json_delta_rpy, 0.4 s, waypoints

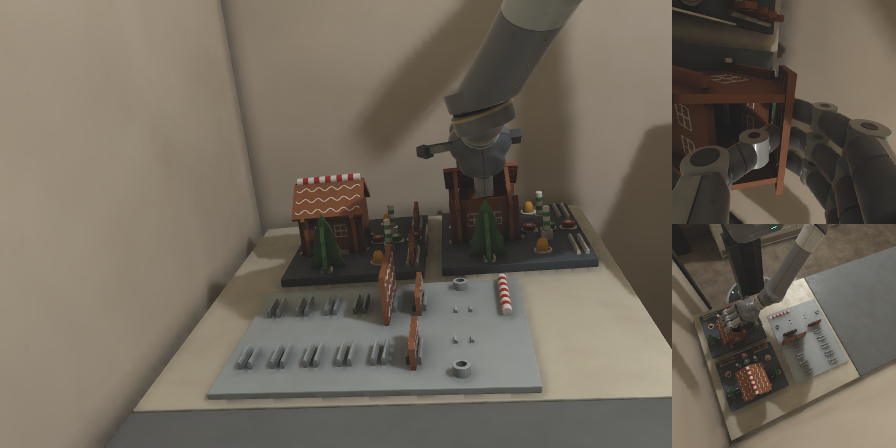R 482 -325 142, -10 -83 -54, -1 -54 84, 2, tips 0 -14 176, 30 12 178, 0 11 178, -30 10 178. Base. Camera 650 856 446, 9 -95 -30, -99 -5 -13

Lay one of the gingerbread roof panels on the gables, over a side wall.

{"arm": {"position": {"x": 0.1, "y": -0.9, "z": -2.6}, "rotation": {"roll": -0.1, "pitch": -0.6, "yaw": 0.1}, "grip": 0.03, "thumb": {"thumb_x": 0.0, "thumb_y": -2.0, "thumb_z": 0.0}, "index": {"index_x": 0.0, "index_y": 2.1, "index_z": 0.0}, "middle": {"middle_x": 0.0, "middle_y": 2.1, "middle_z": 0.1}, "ring": {"ring_x": 0.0, "ring_y": 2.2, "ring_z": 0.1}}, "base": {"forward": -0.1, "left": 0.0, "turn_left": 0.0}}
